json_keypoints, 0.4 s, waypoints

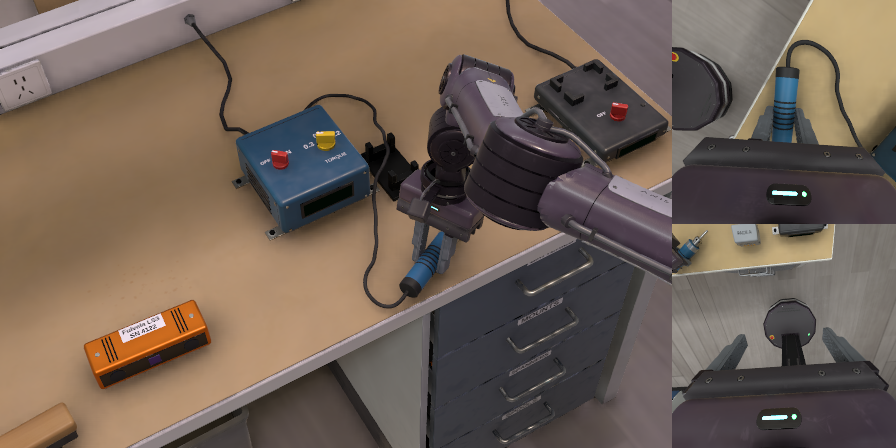R 375 28 327, 0 0 -100, 0 -100 0, 110. L 539 345 19, -10 21 -97, 89 45 0, 29. Camera -144 802 1095, 58 -27 -77, -48 -88 -6
{"right": {"points": [374.9, 28.0, 446.6, 374.7, 92.7, 326.5, 374.7, -37.3, 326.8]}, "left": {"points": [551.4, 320.1, 135.8, 561.0, 356.7, 19.3, 516.9, 334.2, 19.1]}}

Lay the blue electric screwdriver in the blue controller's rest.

{"right": {"points": [374.7, 27.8, 446.6, 374.6, 92.6, 326.5, 374.7, -37.4, 326.7]}, "left": {"points": [551.1, 319.4, 147.5, 555.7, 353.5, 31.0, 521.5, 336.1, 30.8]}}
